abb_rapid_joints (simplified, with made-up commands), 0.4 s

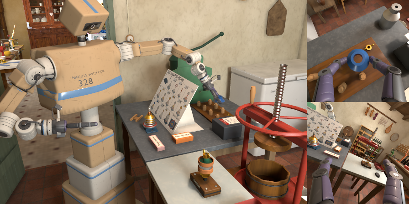R joints -16 43 25 128 -51 19 118, 357 -232 1062, 55 83 -9, 78 -47 41, 126, tips 0 -74 146, 0 74 147. L joints 102 73 -119 83 -44 -17 -143, 476 622 928, 50 29 -82, 50 -87 0, 51, tips 0 35 146, 0 -33 146. Torso joints 522. Base. Camera 1130 -765 1492, -61 71 -36, 77 64 -3
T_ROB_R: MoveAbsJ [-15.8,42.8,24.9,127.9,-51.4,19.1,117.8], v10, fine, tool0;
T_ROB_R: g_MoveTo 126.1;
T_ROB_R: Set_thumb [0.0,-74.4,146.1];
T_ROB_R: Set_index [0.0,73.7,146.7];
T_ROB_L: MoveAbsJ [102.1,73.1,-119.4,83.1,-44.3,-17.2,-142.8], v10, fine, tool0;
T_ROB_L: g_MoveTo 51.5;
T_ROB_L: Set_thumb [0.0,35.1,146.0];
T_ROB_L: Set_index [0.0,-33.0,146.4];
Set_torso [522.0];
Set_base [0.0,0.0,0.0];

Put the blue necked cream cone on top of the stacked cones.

T_ROB_R: MoveAbsJ [-15.8,42.7,24.7,127.8,-51.4,19.1,117.6], v10, fine, tool0;
T_ROB_R: Set_index [0.0,73.6,146.8];
T_ROB_L: MoveAbsJ [114.1,71.8,-114.0,98.2,-67.6,-22.4,-126.1], v300, fine, tool0;
T_ROB_L: g_MoveTo 36.9;
T_ROB_L: Set_thumb [0.0,20.6,143.1];
T_ROB_L: Set_index [0.0,-12.5,141.5];
Set_torso [523.0];
Set_base [0.2,0.0,0.0];
